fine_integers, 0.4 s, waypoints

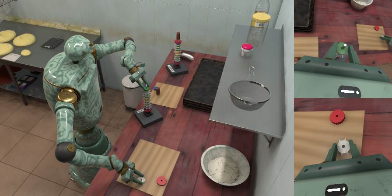R 465 -449 828, 71 -2 -70, -2 -100 0, 37. L 465 70 1088, 60 -38 -71, -53 -85 2, 34. Base. Camera 614 -1205 2120, -9 75 -66, 100 8 -4
46490,-44939,82787,28917,-281,12035,3737,46473,6965,108808,26093,-7298,10768,3356,0,0,0

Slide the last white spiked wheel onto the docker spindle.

46450,-44938,82738,28915,-281,12035,3438,46425,6989,107281,26185,-7439,10898,3070,9,-19,0
